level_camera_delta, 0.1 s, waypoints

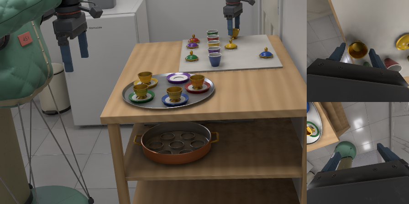R -243 351 1139, 0 100 0, -20 0 -98, 110. L 329 546 2023, 0 100 0, -53 0 -85, 72. Base. Camera 594, -4 40 92, 100 9 0

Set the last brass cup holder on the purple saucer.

R500500500 L500500500500500500460 B500500500
